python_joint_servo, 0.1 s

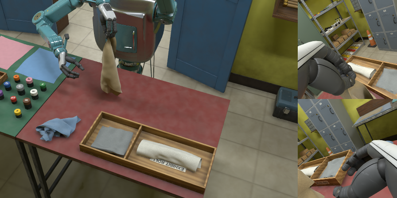R joints 42 51 -45 120 56 -24 80, 512 -69 920, 0 95 -31, 100 0 0, 35, tips 15 22 125, 21 72 126, 4 72 125. L joints 157 7 -107 98 98 -109 138, 490 83 1165, 35 10 -93, -46 -85 -26, 0, tips 15 -45 121, 21 -53 124, 4 -55 124. Torso joints 209. Base. Camera 1621 640 2025, -68 -20 -70, -34 94 6
right.servo_j([0.737, 0.888, -0.788, 2.098, 0.975, -0.418, 1.393])
right.gripper.move(0.035)
right.move_thumb(0.015, 0.022, 0.125)
right.move_index(0.021, 0.072, 0.126)
right.move_middle(0.004, 0.072, 0.125)
left.servo_j([2.736, 0.121, -1.876, 1.708, 1.708, -1.900, 2.411])
left.gripper.move(0.000)
left.move_thumb(0.015, -0.045, 0.121)
left.move_index(0.021, -0.053, 0.124)
left.move_middle(0.004, -0.055, 0.124)
torso.move(0.209)
base.move(0.000, 0.000, 0.000)

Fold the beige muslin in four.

left.move_thumb(0.017, -0.053, 0.118)
left.move_index(0.020, -0.047, 0.122)
left.move_middle(0.004, -0.052, 0.123)
